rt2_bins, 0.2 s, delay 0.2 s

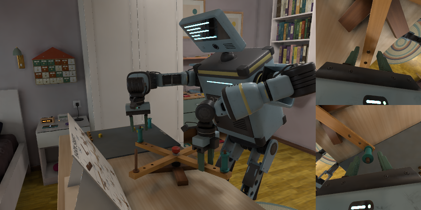R 580 -100 137, -4 -1 -100, 89 -46 -3, 52. L 495 253 68, -2 0 -100, -97 -23 2, 52. Base. Camera 1079 838 482, -53 -82 -22, -84 55 -3

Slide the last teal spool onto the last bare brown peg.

0 106 100 135 128 127 128 134 116 110 148 126 128 170 135 128 128 128
